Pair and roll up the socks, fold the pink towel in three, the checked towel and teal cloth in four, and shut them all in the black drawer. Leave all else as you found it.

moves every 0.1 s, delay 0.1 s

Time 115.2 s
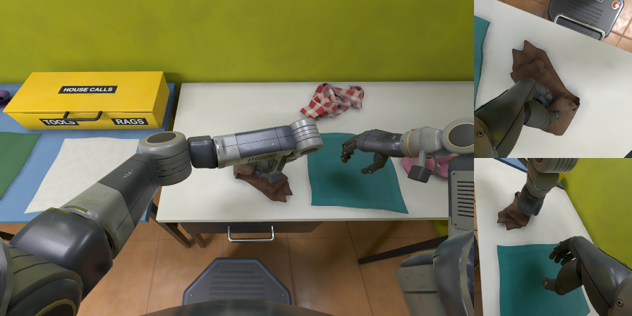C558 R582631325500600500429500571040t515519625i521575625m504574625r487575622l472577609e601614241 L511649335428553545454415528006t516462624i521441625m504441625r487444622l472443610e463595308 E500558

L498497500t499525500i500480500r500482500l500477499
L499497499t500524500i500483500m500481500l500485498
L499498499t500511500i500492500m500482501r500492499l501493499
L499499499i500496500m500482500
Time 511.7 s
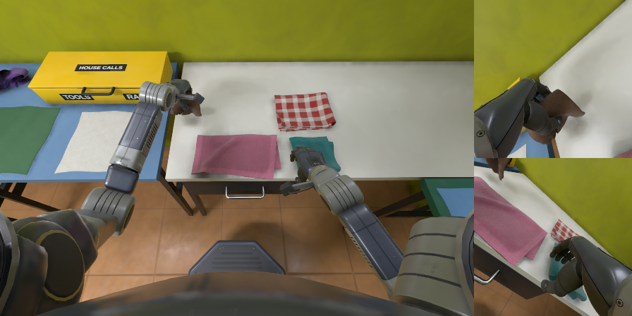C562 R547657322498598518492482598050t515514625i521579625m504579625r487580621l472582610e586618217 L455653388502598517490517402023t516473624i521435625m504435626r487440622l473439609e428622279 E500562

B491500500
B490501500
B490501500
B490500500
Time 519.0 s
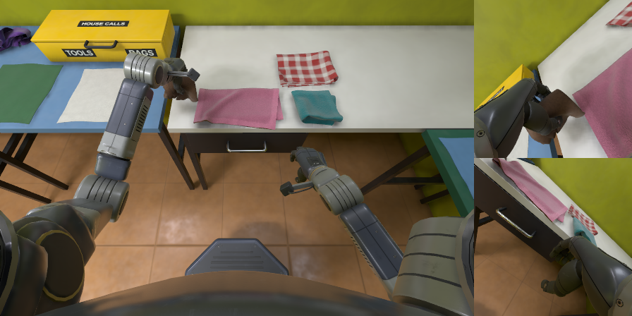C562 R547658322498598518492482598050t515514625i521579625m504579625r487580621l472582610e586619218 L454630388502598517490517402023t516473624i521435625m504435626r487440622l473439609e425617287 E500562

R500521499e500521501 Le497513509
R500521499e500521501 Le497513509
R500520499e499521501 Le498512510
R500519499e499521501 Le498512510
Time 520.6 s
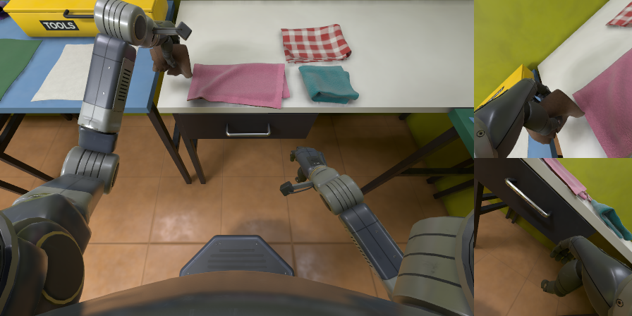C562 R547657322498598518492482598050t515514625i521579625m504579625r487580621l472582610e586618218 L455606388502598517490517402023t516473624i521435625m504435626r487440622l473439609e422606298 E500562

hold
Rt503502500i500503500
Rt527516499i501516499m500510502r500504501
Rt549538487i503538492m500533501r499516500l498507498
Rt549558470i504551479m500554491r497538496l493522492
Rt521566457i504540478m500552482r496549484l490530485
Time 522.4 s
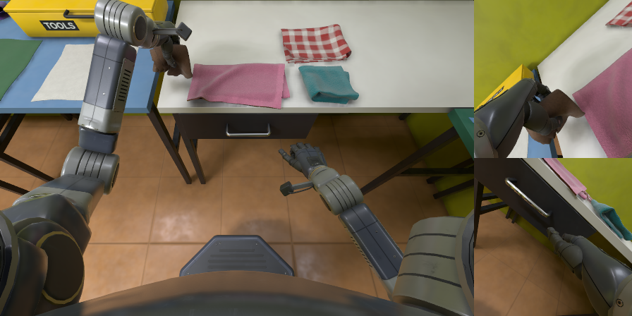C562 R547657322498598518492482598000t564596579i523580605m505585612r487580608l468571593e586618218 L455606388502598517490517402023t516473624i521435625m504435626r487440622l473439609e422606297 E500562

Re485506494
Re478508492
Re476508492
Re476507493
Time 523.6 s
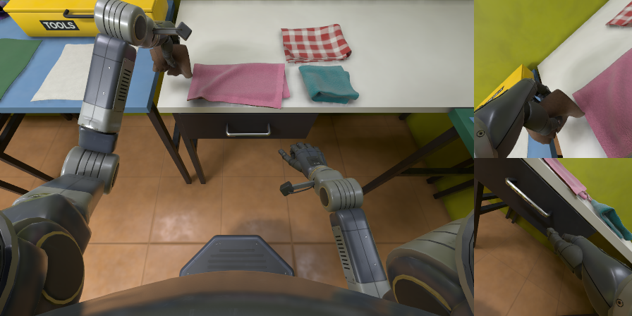C562 R547657322498598518492482598000t565595580i523580605m505584611r487578606l468569591e559624211 L455606388502598517490517402023t516473624i521435625m504435626r487440622l473439609e422606297 E500562

R496497501504500501500e492498495
R492494502509499501500e499495490
R486491503514499501500e502492485
R482490504517499502500
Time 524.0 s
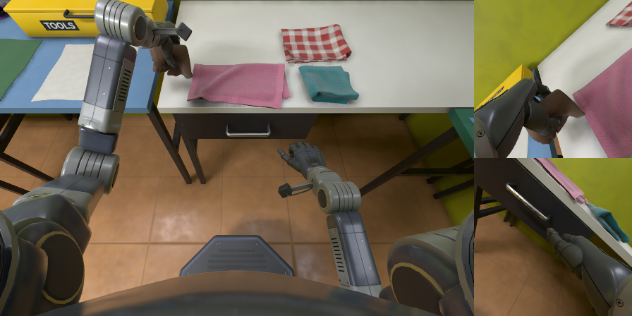C562 R545656323498597524491475597000t565595580i523580605m505584611r487578606l468569591e558622209 L455606388502598517490517402023t516473624i521435625m504435626r487440622l473439609e422606297 E500562

R480490506518499502500
R480492507518499502500
R478494507518499502500
R477497507518499502500
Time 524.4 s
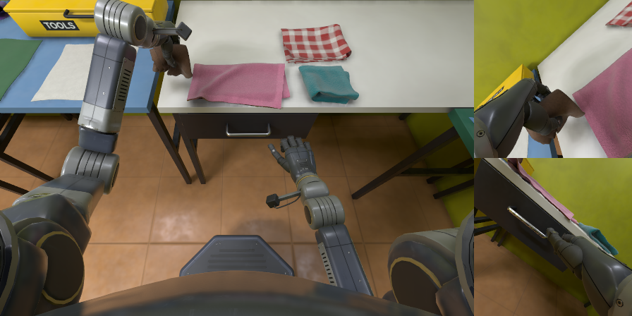C562 R535651328495586551491448585000t565595580i523580605m505584611r487578606l468569591e553618202 L455606388502598517490517402023t516473624i521435625m504435626r487440622l473439609e422606298 E500562

R476499508519499502500
R473500508519498503500
R469502508518498503500
R466503509518498503500
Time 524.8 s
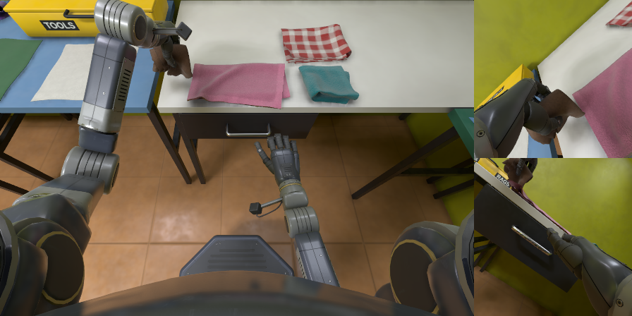C562 R525650332492570570491429570000t565595580i523580605m505584611r487578606l468569591e543618202 L455606388502598517490517402023t516473624i521435625m504435626r487440622l473439609e423606298 E500562

R465503510518499503500
R469503512518499503500
R476503515519498503500
R485503518516498502500
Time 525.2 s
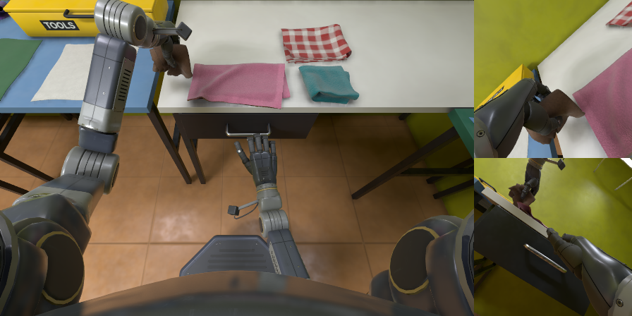C562 R509651338487546588494411545000t565595580i523580605m505584611r487578606l468569591e535623214 L455606388502598517490517402023t516473624i521435625m504435626r487440622l473439609e423606298 E500562

R494503523509499501500
R499501524504500501500
R500500520
R500500514
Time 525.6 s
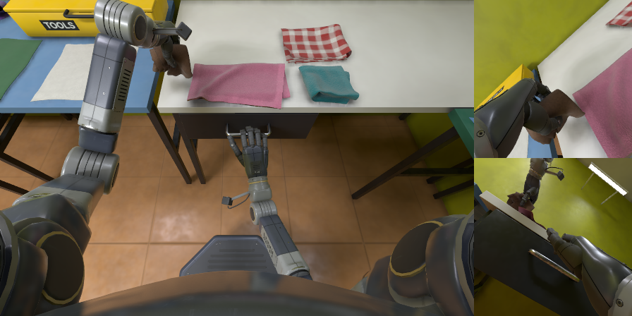C562 R506652348486534593495406533000t565595580i523580605m505584611r487578606l468569591e538629227 L455606388502598517490517402023t516473624i521435625m504435626r487440622l473439609e423606297 E500562

hold
hold
hold
hold
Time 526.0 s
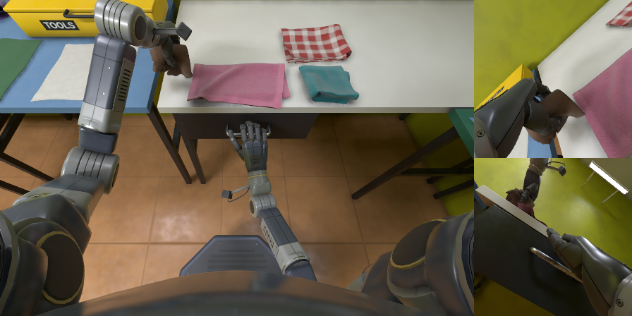C562 R506652351486534593495406534000t565595580i523580605m505584611r487578606l468569591e539629228 L455606388502598517490517402023t516473624i521435625m504435626r487440622l473439609e423606297 E500562

hold
R501499500
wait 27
R500500502
R500500505
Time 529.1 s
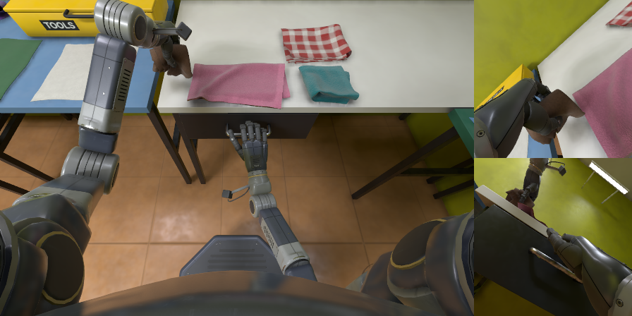C562 R506652351486534593495406534000t565595580i523580605m505584611r487578606l468569591e539629229 L455606388502598517490517402023t516473624i521435625m504435626r487440622l473439609e423606297 E500562

R501502508
R501504508
R500507505
R500510502
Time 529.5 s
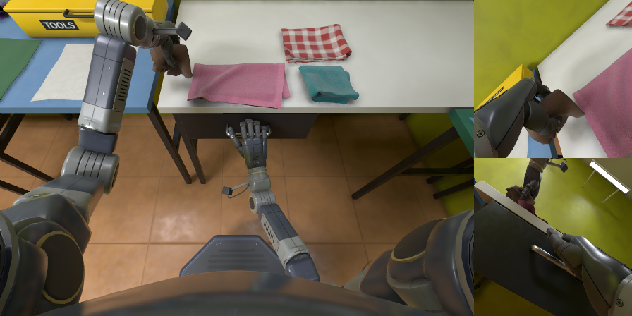C562 R506653354486534593495406534000t565595580i523580605m505584611r487578606l468569591e541630233 L455606388502598517490517402023t516473624i521435625m504435626r487440622l473439609e423606297 E500562

R501512500
R501513499
R500511496l500499500
R501508494
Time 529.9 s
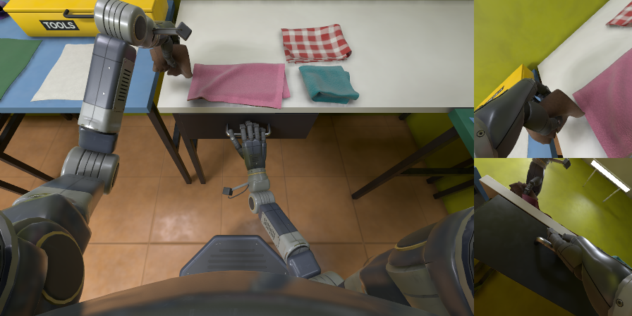C562 R506659355486534593495406534000t565595580i523580605m505584611r487578606l468570591e543631237 L455606388502598517490517402023t516473624i521435625m504435626r487440622l473439609e422606297 E500562

R500504493l500498500
R500503493l501496499
Rl501494499
R500502494l501493498
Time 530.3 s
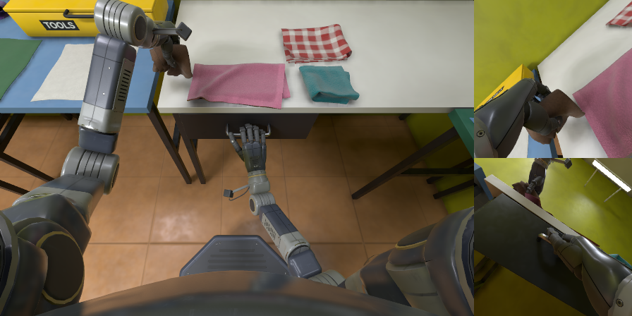C562 R506660354485535593493406534000t565595580i523580605m505584611r487578606l468573592e544631236 L455606388502598517490517402023t516473624i521435625m504435626r487440622l473439609e423606297 E500562

Rl501492498
hold
Rl501491497
R500502492
R500502490l501491497
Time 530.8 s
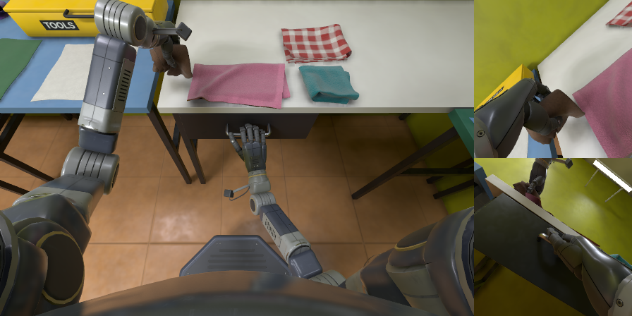C562 R506660354485535592493406534000t565595580i523580605m505584611r487578606l468572592e545631236 L455606388502598517490517402023t516473624i521435625m504435626r487440622l473439609e423606297 E500562

R500502488
R500502488l501491497
R500502488
R500502488
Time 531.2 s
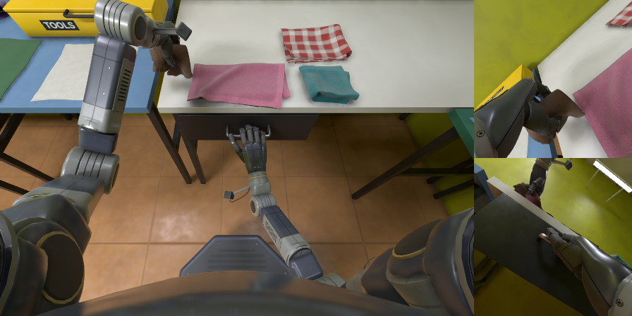C562 R506660353485535592492406534000t565595580i523580605m505584611r487578606l468569591e544631234 L455606388502598517490517402023t516473624i521435625m504435626r487440622l473439609e423606297 E500562

Rl501492498
hold
hold
R499502489
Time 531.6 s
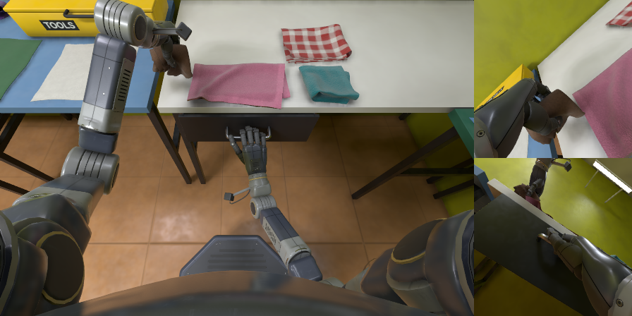C562 R506660352485535592492406534000t565595580i523580605m505584611r487578606l468568591e544631233 L455606388502598517490517402023t516473624i521435625m504435626r487440622l473439609e423606297 E500562

R499503485l500493498
R500503479
R500503475
R500503473l501493498
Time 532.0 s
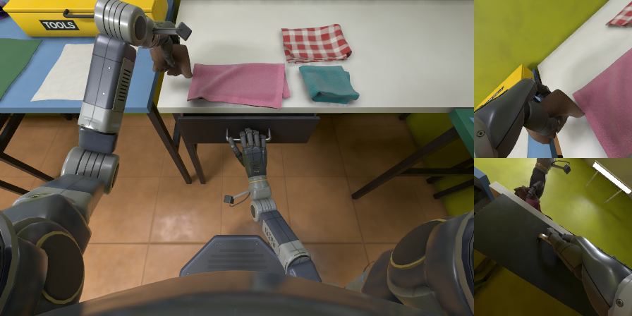C562 R506660347485535592492406535000t565595580i523580605m505584611r487578606l468568591e541629228 L455606388502598517490517402023t516473624i521435625m504435626r487440622l473439609e423606297 E500562

R500503473
R500503473
R500503473
R500503474
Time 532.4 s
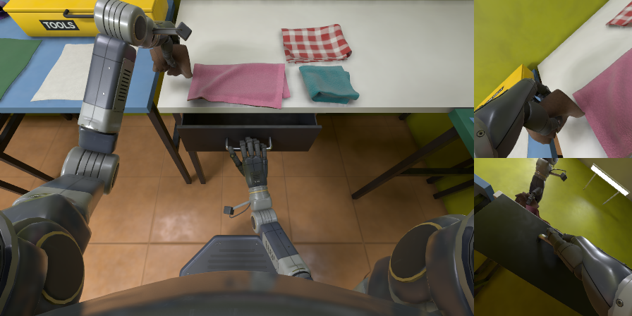C562 R506660340485535592492406534000t565595580i523580605m505584611r487578606l468568591e539627222 L455606388502598517490517402023t516473624i521435625m504435626r487440622l473439609e423606297 E500562

R500504474l501494498
R500504474
R500504473
R500504473l501495499
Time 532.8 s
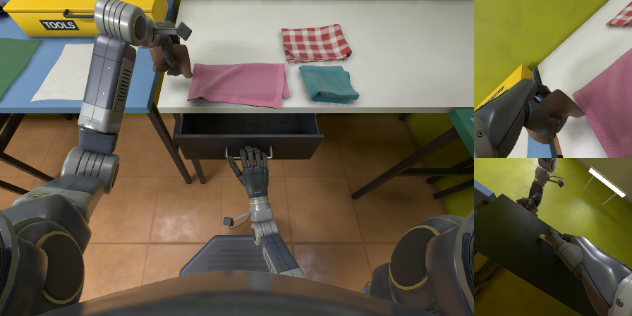C562 R506660332485535592492406534000t565595580i523580605m505584611r487578606l468568591e537624215 L455606388502598517490517402023t516473624i521435625m504435626r487440622l473439609e423606297 E500562

R500504473
R500504473
R500504474
R500503474
